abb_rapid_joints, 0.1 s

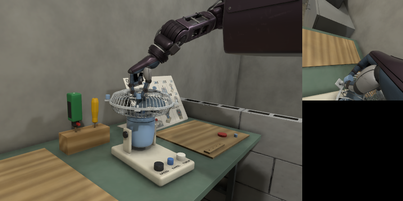R joints 92 24 -113 122 47 -46 58, 391 71 261, 0 -1 -100, 51 86 -1, 3, tips 13 29 104, 13 51 105, 5 38 52, -8 36 47, -18 35 43. Torso joints 782. Base. Camera -127 381 363, 81 -55 -20, -56 -83 4
MoveAbsJ [92.0,23.8,-112.7,121.8,47.2,-45.8,58.0], vmax, fine, tool0;
g_MoveTo 2.8;
Set_thumb [12.7,29.2,104.5];
Set_index [12.9,51.2,105.4];
Set_middle [5.4,38.0,52.3];
Set_ring [-8.2,35.9,47.2];
Set_little [-18.2,34.7,43.0];
Set_torso [781.9];
Set_base [0.0,0.0,0.0];

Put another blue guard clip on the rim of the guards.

MoveAbsJ [90.4,23.4,-112.8,121.1,45.7,-45.5,58.0], vmax, fine, tool0;
g_MoveTo 0.0;
Set_thumb [14.4,43.2,99.5];
Set_index [14.9,37.5,100.3];
Set_middle [5.4,38.0,52.2];
Set_ring [-8.3,35.2,47.8];
Set_little [-17.9,34.7,43.0];
Set_base [0.1,-0.1,0.0];
